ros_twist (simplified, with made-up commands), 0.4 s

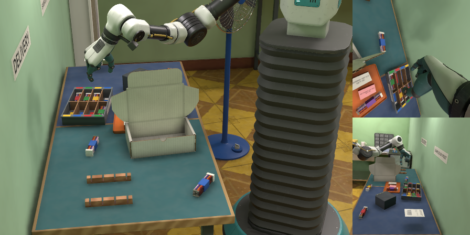R 459 -620 215, -41 -21 -89, 79 -56 -24, 38, tips 15 11 124, 15 83 126, 6 44 74, -10 40 66, -22 39 60. Base. Camera 1870 244 881, -82 -34 -46, -38 93 -1

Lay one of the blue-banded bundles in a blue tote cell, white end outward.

twist: {linear: {x: 0.151, y: 0.140, z: 0.125}, angular: {x: -0.14, y: 0.09, z: 0.39}}
gripper: {position: 0.038}
thumb: {thumb_x: 0.000, thumb_y: 0.000, thumb_z: 0.000}
index: {index_x: 0.000, index_y: 0.000, index_z: 0.000}
middle: {middle_x: 0.000, middle_y: 0.000, middle_z: 0.000}
ring: {ring_x: 0.000, ring_y: 0.000, ring_z: 0.000}
little: {little_x: 0.000, little_y: 0.000, little_z: 0.000}
cmd_vel: {linear: {x: 0.000, y: 0.000}, angular: {z: 0.000}}
